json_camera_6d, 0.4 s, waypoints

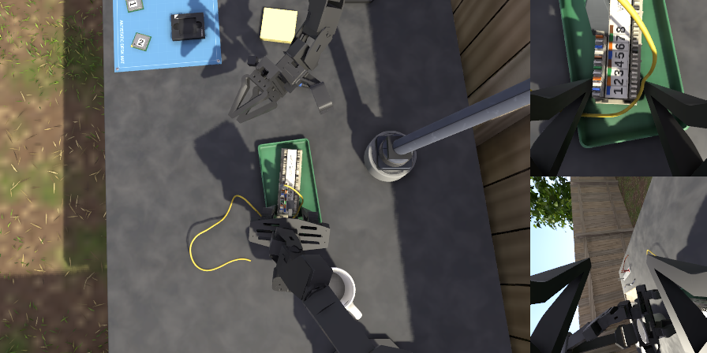R -45 -109 870, -68 73 10, 17 3 99, 60. L 49 73 1004, 3 -33 94, 100 9 0, 55. Camera 1836, 0 -20 -98
{"right": {"position": [-0.045, -0.109, 0.870], "rotation": [-0.715, -0.685, 0.143, 0.170, 0.028, 0.985], "gripper": 0.060}, "left": {"position": [0.049, 0.073, 1.004], "rotation": [0.079, -0.940, -0.332, 0.996, 0.085, -0.005], "gripper": 0.055}}

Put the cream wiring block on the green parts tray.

{"right": {"position": [-0.045, -0.109, 0.870], "rotation": [-0.714, -0.685, 0.143, 0.169, 0.029, 0.985], "gripper": 0.060}, "left": {"position": [0.050, 0.077, 0.998], "rotation": [0.059, -0.950, -0.308, 0.998, 0.068, -0.018], "gripper": 0.055}}
